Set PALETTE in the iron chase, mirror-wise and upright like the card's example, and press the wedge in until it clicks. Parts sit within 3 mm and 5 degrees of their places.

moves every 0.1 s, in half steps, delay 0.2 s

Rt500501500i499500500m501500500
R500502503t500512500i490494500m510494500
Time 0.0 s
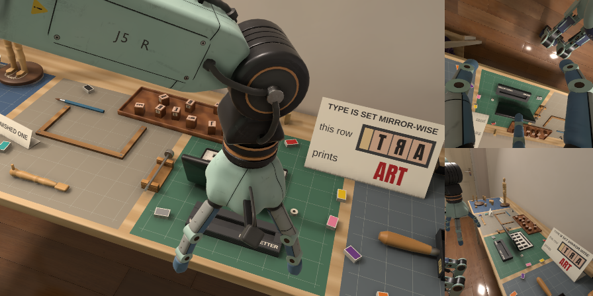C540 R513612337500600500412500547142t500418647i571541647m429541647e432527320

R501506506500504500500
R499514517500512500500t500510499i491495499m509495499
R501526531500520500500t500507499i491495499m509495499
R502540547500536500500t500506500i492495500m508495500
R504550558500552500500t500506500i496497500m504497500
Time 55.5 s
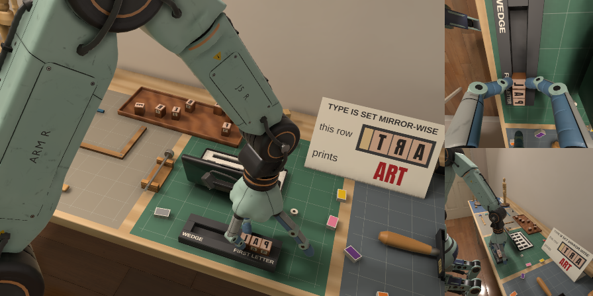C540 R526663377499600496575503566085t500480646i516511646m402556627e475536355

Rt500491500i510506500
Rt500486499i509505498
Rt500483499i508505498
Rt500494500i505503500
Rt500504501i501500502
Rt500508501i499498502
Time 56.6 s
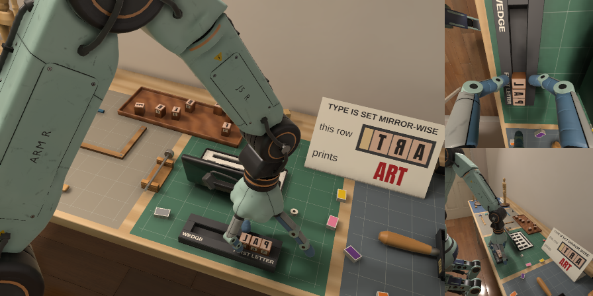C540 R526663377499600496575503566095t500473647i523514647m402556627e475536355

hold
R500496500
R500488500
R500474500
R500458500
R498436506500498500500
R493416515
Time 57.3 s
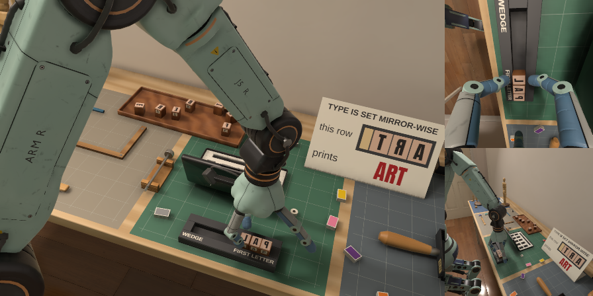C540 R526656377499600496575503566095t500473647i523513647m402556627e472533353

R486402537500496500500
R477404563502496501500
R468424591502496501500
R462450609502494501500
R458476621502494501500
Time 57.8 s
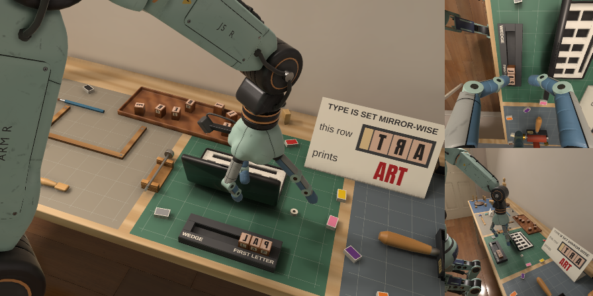C540 R521634390500600497573502568095t500473647i523513647m402556627e460528349

R458498624502494501500
R457512626502494501500
R455522624503494500500
R457528623504492501500
R456534620504492501500
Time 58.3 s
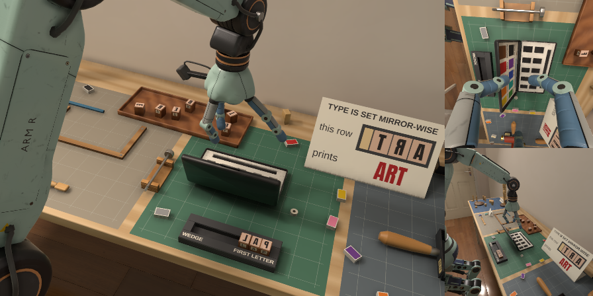C540 R509632424500600497569502572095t500473647i523513647m402556627e463534362

R456540620504494501500
R456542620503494500500
R459546620503494500500
R461550614
R465552602504496501500
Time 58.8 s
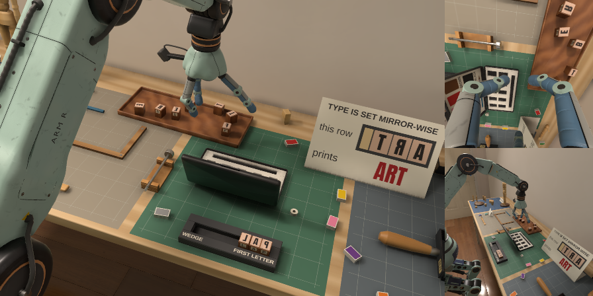C540 R498642457500600498564501577095t500473647i523513647m402556627e465550384

R469550587
R477544566
R486534542502498501500
R493524522
R497514510
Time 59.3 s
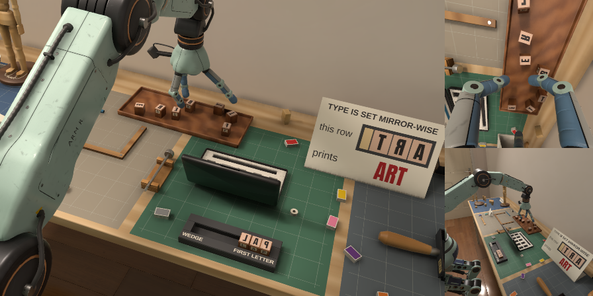C540 R490653478500600499563501578095t500473647i523513647m402556627e465568399

R499506504
R500504500501500498500
hold
hold
R499500502
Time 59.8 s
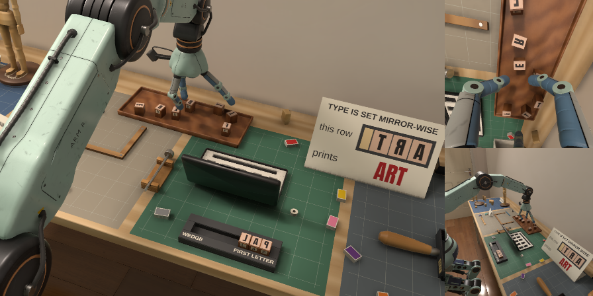C540 R490655479500600500562500578095t500473647i523513647m402556627e465569400

R496502502
R489506502
R482512504500498500500
R479518504
R483526502499498502500
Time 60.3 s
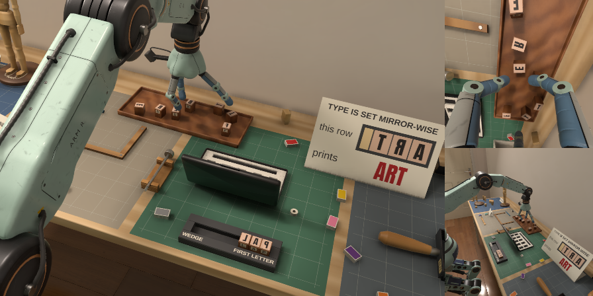C540 R487657480500600500562500579095t500473647i523513647m402556627e464570400

R492526501
R496520502
R499512502
R500508500
hold
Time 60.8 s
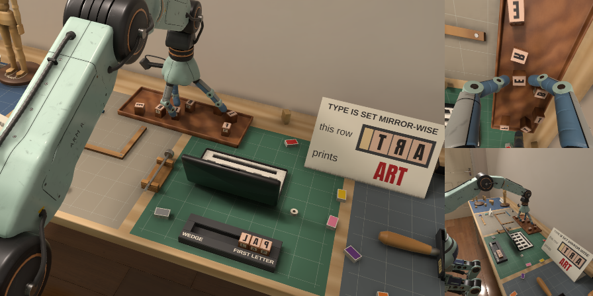C540 R485662480500600500561501579095t500473647i523513647m402556627e463572402

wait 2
Rt500507500i493496500
hold
Rt500506500
Rt500503500
Rt500505499i496496498
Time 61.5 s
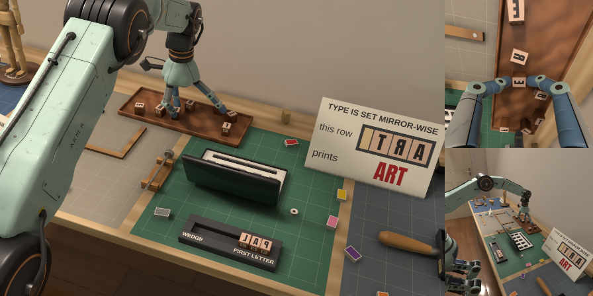C540 R485663480500600500561501579088t500479647i519511647m402556627e463572402

Rt500506499i494495498
Rt500507498i493493497
Rt500507497i492491496
Rt500507496i492489494
Rt500507495i491488493
